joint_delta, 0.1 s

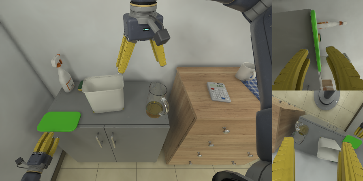R joints 113 34 -82 120 -105 121 -136, 429 -124 1249, 0 0 -100, -5 100 0, 110. L joints 31 61 -94 101 -63 -71 73, 520 359 808, 97 -25 0, 0 0 100, 46. Camera 99 -20 1487, 68 -18 -71, -25 -97 0

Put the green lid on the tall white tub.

L502498501499502504497499
